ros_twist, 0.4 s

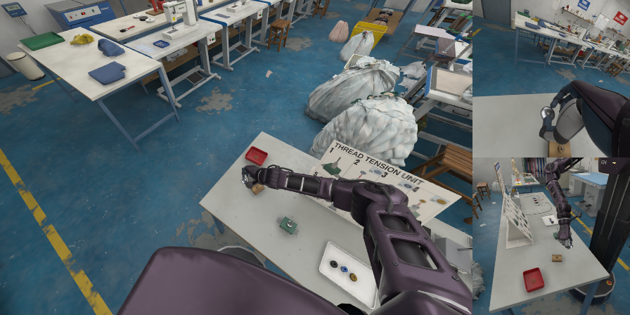R 432 114 130, -21 28 -94, 79 61 0, 11, tips 14 22 91, 14 54 92, 5 37 53, -8 36 48, -18 35 43. Base. Camera 119 24 781, 52 21 -82, 37 -93 0

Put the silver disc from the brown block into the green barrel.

twist: {linear: {x: -0.001, y: 0.000, z: 0.000}, angular: {x: 0.00, y: 0.00, z: 0.00}}
gripper: {position: 0.000}
thumb: {thumb_x: 0.000, thumb_y: 0.000, thumb_z: 0.000}
index: {index_x: 0.000, index_y: 0.000, index_z: 0.000}
middle: {middle_x: 0.000, middle_y: 0.000, middle_z: 0.000}
ring: {ring_x: 0.000, ring_y: 0.000, ring_z: 0.000}
little: {little_x: 0.000, little_y: 0.000, little_z: 0.000}
cmd_vel: {linear: {x: -0.095, y: -0.054}, angular: {z: -0.577}}
